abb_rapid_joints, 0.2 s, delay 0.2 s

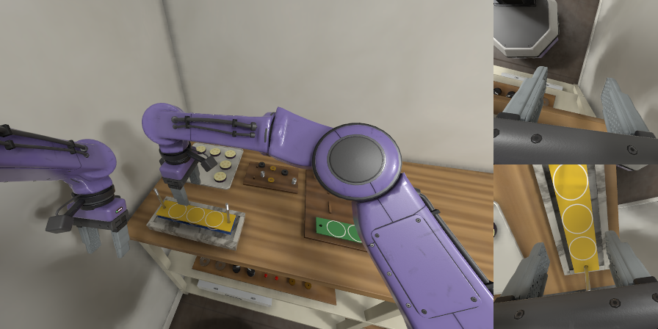R joints 122 -14 66 60 -17 -98 20, 476 139 1038, 0 -1 -100, -96 28 0, 66. L joints 167 1 -8 122 16 -79 8, 339 309 1008, -39 7 -92, 18 98 0, 64. Torso joints 726. Base. Head -3 43. Camera 133 -2 1448, 73 -4 -68, -5 -100 0
T_ROB_R: MoveAbsJ [122.0,-13.7,65.7,60.4,-16.8,-98.2,20.1], vmax, fine, tool0;
T_ROB_R: g_MoveTo 66.3;
T_ROB_L: MoveAbsJ [166.6,0.9,-7.7,121.8,15.9,-79.4,7.9], vmax, fine, tool0;
T_ROB_L: g_MoveTo 63.8;
Set_torso [726.0];
Set_base [0.0,0.0,0.0];
Set_head [-3.0,42.9];

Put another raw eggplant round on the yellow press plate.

T_ROB_R: MoveAbsJ [128.9,10.3,63.3,90.6,-23.8,-90.1,18.5], vmax, fine, tool0;
T_ROB_L: MoveAbsJ [163.7,-0.6,1.5,108.7,18.0,-78.2,3.5], vmax, fine, tool0;
Set_base [0.1,0.0,0.0];
